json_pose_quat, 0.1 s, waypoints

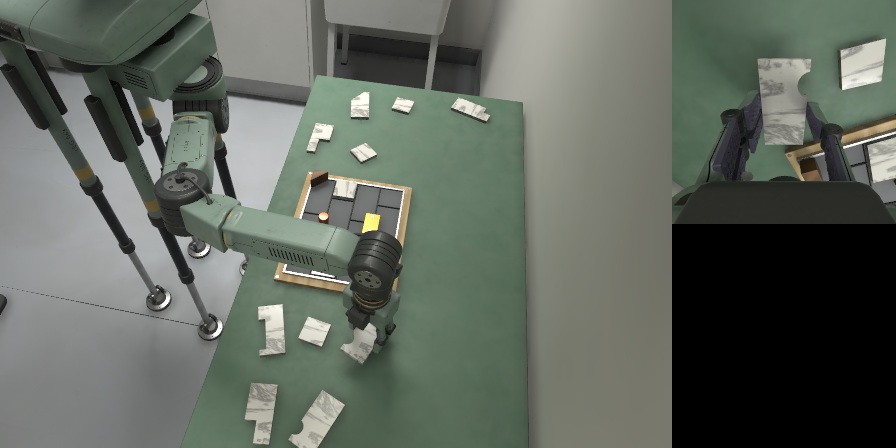R 779 -291 61, 1 0 -100, -99 17 0, 49. Base. Camera 901 -680 942, -26 54 -80, 90 44 0
{"arm": {"position": [0.779, -0.291, 0.061], "rotation": [0.003, -0.645, 0.764, 0.000], "gripper": 0.049}, "base": [0.000, 0.000, 0.000]}

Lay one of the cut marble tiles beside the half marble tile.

{"arm": {"position": [0.766, -0.273, 0.079], "rotation": [0.000, -0.646, 0.763, 0.001], "gripper": 0.041}}
